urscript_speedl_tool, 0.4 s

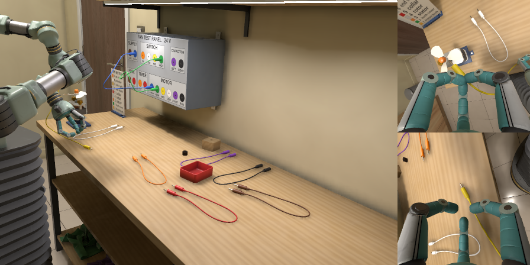R -481 473 1351, 59 80 -14, -78 60 19, 24, tips 0 -20 133, 17 10 133, -18 10 133. L -583 294 1555, 19 91 36, 71 12 -69, 0, tips 0 10 133, 4 -2 130, -8 -6 133. Base. Camera 533, 2 31 95, 100 -5 0

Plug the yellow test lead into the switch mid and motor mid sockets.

speedl(in_tool([0.000, 0.003, 0.014, 0.00, 0.01, 0.00]), a=5) # right
rq_move(212) # right
set_thumb([0.000, 0.000, 0.000]) # right
set_index([0.000, 0.000, 0.000]) # right
set_middle([0.000, 0.000, 0.000]) # right
speedl(in_tool([0.000, 0.000, 0.000, 0.00, 0.00, 0.00]), a=5) # left
rq_move(255) # left
set_thumb([0.000, 0.000, 0.000]) # left
set_index([0.000, 0.000, 0.000]) # left
set_middle([0.000, 0.000, 0.000]) # left
set_base([0.000, 0.000, 0.000])
